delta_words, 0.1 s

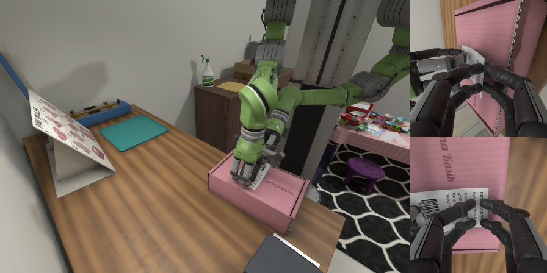R 120 411 410, -1 100 -1, -63 -1 -78, 5, tips 19 -11 145, 18 10 145, -18 10 145, -18 -12 145. L 175 398 479, -49 62 -62, 38 79 48, 0, tips 19 12 145, 18 0 140, -18 0 140, -18 11 145. Base. Camera 1287, 0 54 84, 100 1 0

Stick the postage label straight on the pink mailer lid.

R right 1 down 9 away 1 tipaway 0 close 5t500507498i500491497m500491497r500511496 L left 1 near 1t500495498i500509495m500508496r500491497 B500500500
